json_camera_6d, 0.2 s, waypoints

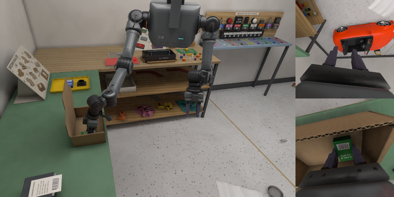R -326 196 1084, -30 83 48, 27 55 -79, 44. L 245 89 1067, -5 99 12, 100 6 -5, 44. Base. Camera 1632, 5 -82 -56
{"right": {"position": [-0.326, 0.196, 1.084], "rotation": [0.918, 0.106, 0.383, 0.266, 0.554, -0.789], "gripper": 0.044}, "left": {"position": [0.245, 0.089, 1.067], "rotation": [0.061, -0.118, 0.991, 0.997, 0.055, -0.055], "gripper": 0.044}, "base": [0.000, 0.000, 0.000]}

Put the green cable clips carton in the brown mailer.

{"right": {"position": [-0.326, 0.198, 1.085], "rotation": [0.918, 0.106, 0.382, 0.265, 0.555, -0.789], "gripper": 0.059}, "left": {"position": [0.244, 0.089, 1.066], "rotation": [0.061, -0.118, 0.991, 0.997, 0.055, -0.055], "gripper": 0.044}, "base": [0.000, 0.000, 0.000]}
